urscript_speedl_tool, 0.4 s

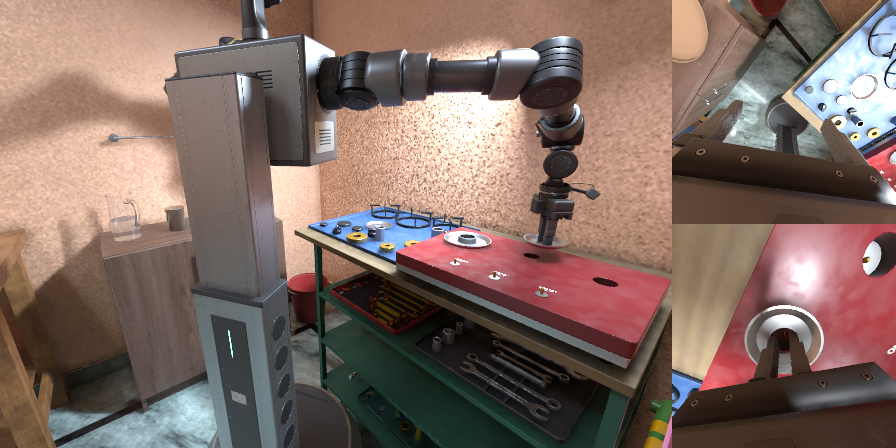R 568 310 800, 0 100 0, -11 0 -99, 16. L -170 44 1423, 0 100 0, 93 0 -37, 110. Base. Camera 436, -1 30 95, 100 2 0

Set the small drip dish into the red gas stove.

speedl(in_tool([-0.041, -0.009, 0.056, -0.01, 0.02, -0.02]), a=5) # right
rq_move(210) # right
speedl(in_tool([0.000, 0.000, 0.000, 0.00, 0.00, 0.00]), a=5) # left
rq_move(0) # left
set_base([0.000, 0.000, 0.000])
